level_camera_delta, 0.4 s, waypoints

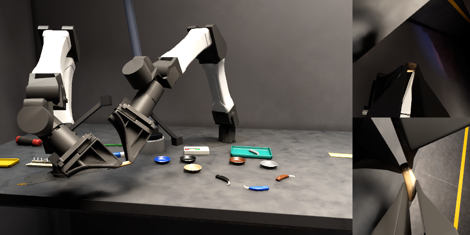R -135 234 652, 74 66 -13, 25 -45 -86, 13. L -104 230 668, -42 65 -63, 47 -44 -77, 11. Camera 321, 0 20 98, 100 0 0

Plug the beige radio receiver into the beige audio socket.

R500500500500500500497 L500500500500500501515
